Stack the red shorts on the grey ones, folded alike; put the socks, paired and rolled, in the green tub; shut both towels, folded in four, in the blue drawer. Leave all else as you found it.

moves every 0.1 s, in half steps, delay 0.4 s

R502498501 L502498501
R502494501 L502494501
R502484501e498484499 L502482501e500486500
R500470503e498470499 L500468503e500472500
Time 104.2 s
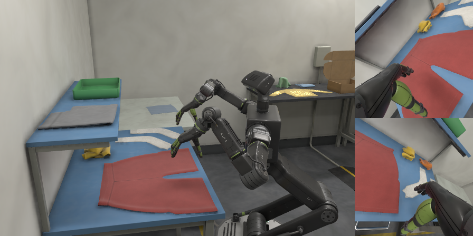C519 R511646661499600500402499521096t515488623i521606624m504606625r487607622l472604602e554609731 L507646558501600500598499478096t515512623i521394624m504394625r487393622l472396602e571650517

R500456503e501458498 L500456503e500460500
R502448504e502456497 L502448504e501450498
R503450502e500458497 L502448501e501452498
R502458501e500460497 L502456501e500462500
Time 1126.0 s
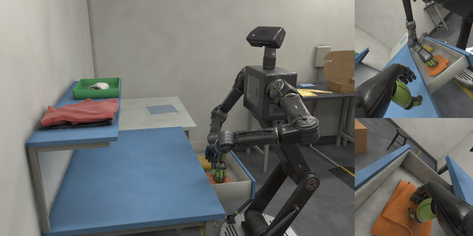C519 R554711620500600499514499401021t515530624i521566625m504566625r488567622l472569609e563654718 L541662564488598515510517402047t515484624i521422625m504422625r487422622l473420609e617603518

R501500508t500490500i500507500m500509500r500508499l500505500
R501500508497500500500t500491500i500504500m500505500r500506500
R500498507t500490500i500505500m500504500l500505500
R500498507t500491500i500504500r500501501l500504500
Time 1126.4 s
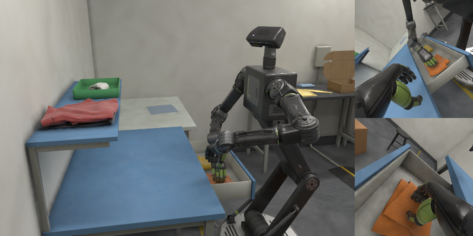C519 R554711621500600499514499401032t515523624i521571625m504570625r488572622l472573609e563653719 L541662563488598515510517402047t515484624i521422625m504422625r487422622l473420609e617603518

R500500507t500491500i500507500m500504500r500502501l500505500
R500500507i500505500
R500498510t500493500i500505500m500505500r500504500l500505500
R500498510m500504500
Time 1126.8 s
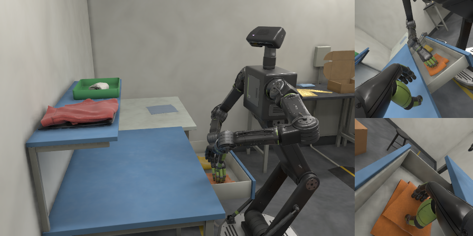C519 R554712623500600498514498401050t515513624i521577625m504578625r488580621l472579609e564653721 L541662564488598515510517402047t515484624i521422625m504422625r487422622l473420609e617603518

R500500507t500494500i500505500m500506500r500505500l500505500
R500500507i500503500m500504500
R500500507498500499500t500495500i500505501m500505501r500505500l500504499
R500498507m500504501
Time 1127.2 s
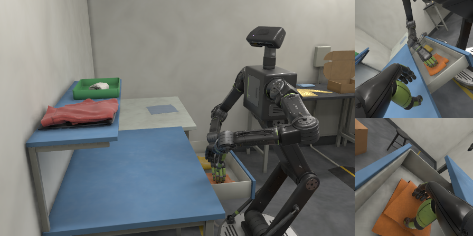C519 R554712624499600498514498401062t515505624i521583625m504582625r488583622l472585609e564653722 L541662563488598515510517402047t515484624i521422625m504422625r487422622l473420609e617603518

R501498508t500495499i500505500m500506500r500505500l500504498
R501498508t500497500m500505500
R500500507t500499500i500506499m500508499r500505500l500504499
R500500507t500501501i500504500l500504499
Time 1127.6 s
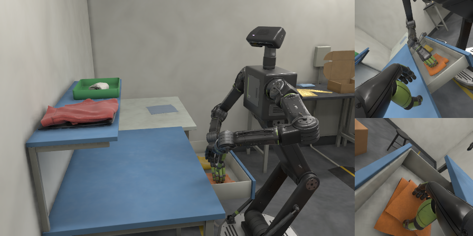C519 R554712625500600497514497401073t515500624i521588626m504588625r488588622l472590609e564653723 L541662564488598515510517402047t515484624i521422625m504422625r487422622l473420609e617603518

R501500508497500500500t500500501i500505500m500509499r500505500l500504498
R501498508
R500498507t500497500i500504500m500508500r500505500l500504498
R500498507t500497500m500502501l500505498
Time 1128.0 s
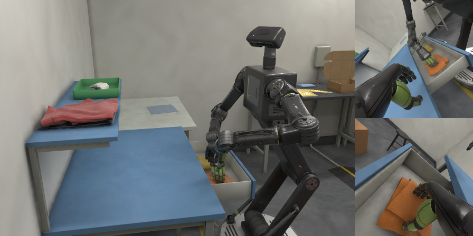C519 R553712627500600497514497401081t515496624i521592625m504593625r487593622l472594607e564652725 L541662564488598515510517402047t515484624i521422625m504422625r487422622l473420609e617603518

R500494507t500497500i500503500m500500501r500504500
R501486506m500497500r500502500l500503499e491492506
R501484506m500498500
hold
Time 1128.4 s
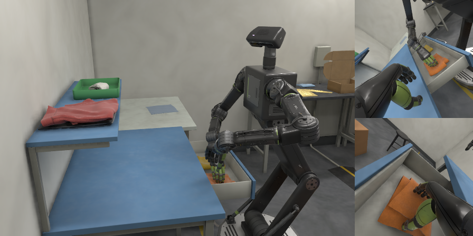C519 R553712628500600496514496401090t515495625i521599625m504603625r487599622l472597606e565652726 L541662564488598515510517402047t515484624i521422625m504422625r487422622l473420609e617603518

hold
hold
R500490503503500500500t500499500i500501500m500501500r500501500l499502499
R500478507t500501500i500499500m500499500r500499500l500501500
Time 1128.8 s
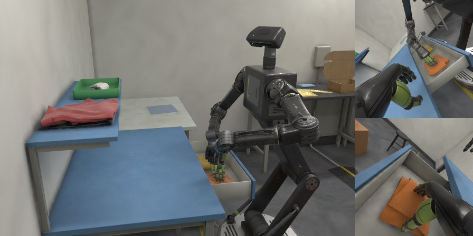C519 R553710629500600496514496401093t515493625i521601625m504601625r487601622l473599605e564651728 L541662563488598515510517402047t515484624i521422625m504422625r487422622l473420609e617603518

R497466518496500499500t500506501i499496501m500498500
R495456531488500499500t500504500i500496500m500496500r500497500l500499501
R491452536486500499500t500512502i500493501
R493452534484500498500t500500499i500497499m500496500r500496500
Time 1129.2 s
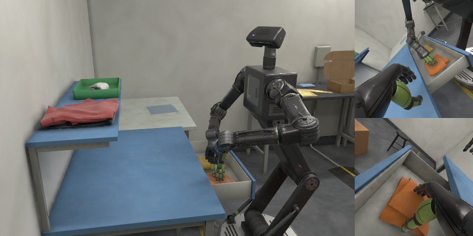C519 R553708629500600497514497401094t515492624i521602625m504601625r487602622l472599605e563651728 L541662564488598515510517402047t515484624i521422625m504422625r487422622l473420609e617603518

R493454534485500497500t500498499l500498501
R493454534487500498500t500495498i500499499m500496500r500496500l500498501e499468546
R493454534487500498500t500501499i500499500r500497500
R492456531487500498500t500510501i500493501m500497500
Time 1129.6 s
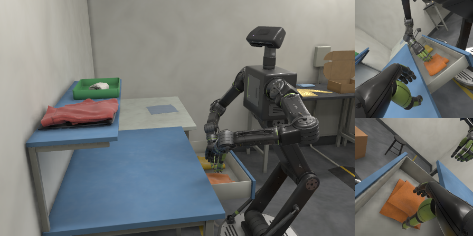C519 R551699635500599489514489402080t515501626i521595626m504598625r487599622l472598606e563647736 L541662564488598515510517402047t515484624i521422625m504422625r487422622l473420609e617603518

R495472521491500499500t500502500i500499500m500499500
R499490509i500501500
hold
hold
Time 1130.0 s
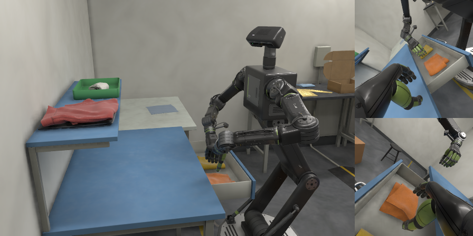C519 R550689642502598478514478403079t515499624i521593625m504594625r487595622l473595607e564641746 L541662563488598515510517402047t515484624i521422625m504422625r487422622l473420609e617602518

hold
hold
R502500501
hold
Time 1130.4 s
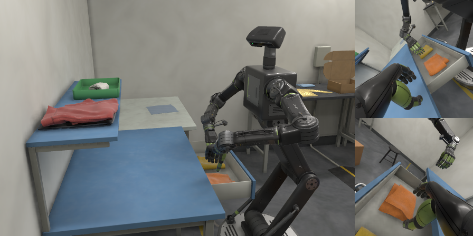C519 R549687643503597476514476404077t515500624i521593625m504593625r487594622l473595607e565638750 L541662564488598515510517402047t515484624i521422625m504422625r487422622l473420609e617602518

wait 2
R494470525487502498500t501504500i500498500m500499500r500496500l500496501 L505488496t500502500i500498500m500498500r500498500l500498500
R488442548475506497500t501517501i500491501m500495500r500493500l500494502 L509478491503498500500t500504500i500496500m500496500r500496500l500496500
R486436557470508498500t500505500i500495500r500495500l500497501 L510472493
R487440552470506498500t500503500i500491500m500490500r500495500l500492501 L511474491503498500500t500504500i500496500m500496500r500496500l500496500
R487446545470506498500t500500499i500498499m500495500r500495500 L510476490503498500500
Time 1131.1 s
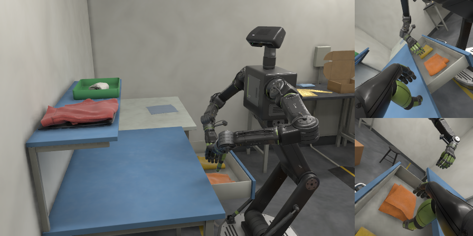C519 R549687644503597475514475404078t515500624i521593625m504593625r487594622l473595607e565638750 L541662563488598515510517402047t515484624i521422625m504422625r487422622l473420609e617602518

R490452537471508496500i500496500m500495500l500494500 L511476488503498500500t500504500i500497500m500497500r500496500l500497500
R495458531474512498500t500503500i500495500m500495500r500495500l500497500 L510476490504498498500
R500464527477518501500t500504500r500495500l500497500 L510476490t500504500i500496500m500496500r500496500l500497500
R501468526479522502500t500504500i500495500m500496500r500495500 L510476490503498500500
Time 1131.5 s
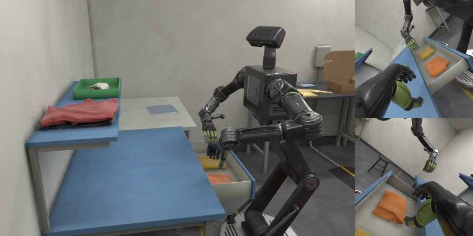C519 R546673654503589454509454412062t515508625i521585626m504585625r488587622l473587609e572630763 L543657561488598517511519402055t515488624i521418625m504418625r487417622l473415609e619599517

R502470524478522504500t500504500i500497500m500496500r500495500l500497500 L511474491503498500500t500504500i500496500m500496500r500497500l500498499
R503472520479522505500t500501500i500499500m500499500r500497500 L511476488503498500500l500498499
R503474517480524503500t500511499i500494499m500497499r500497500l500498500 L510476490503498500500t500504500i500497500m500496500r500497500l500497499
R502476514480524503500t500504500i500498500m500498500 L510476490503496500500r500497500
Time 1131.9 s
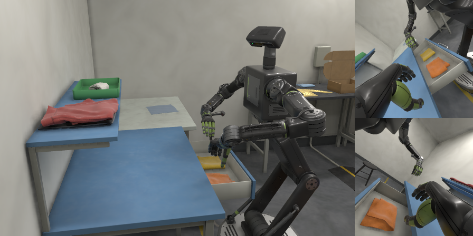C519 R544665659499580440501440420054t515511624i521580625m504580625r488582622l473582609e582626770 L545653559488597519513521403061t515491624i521415625m504415625r487414622l473412609e622595516

R502482511480522503500t500511498i500494499m500496499r500498500l500498500 L510478490i500498500m500498500
R504486508480522503500t500499500i500500501m500498500r500498500l500498500 L506486495501498498500
R504490505483522503500t500511498i500494499m500498499 L501494498501500498500
R502496504489514502500t500496501i500501501m500500501
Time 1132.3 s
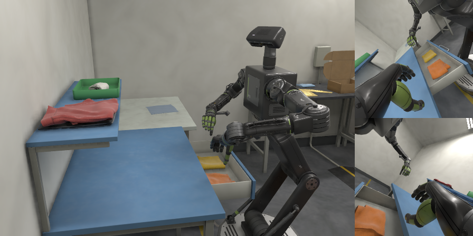C519 R544658664483568429488427433042t515519624i521575625m504577625r488577622l473579609e595625773 L547647556488597521515523404070t515496624i521411625m504410625r487410622l472408608e624591516

Ri500501500
hold
hold
L500498503
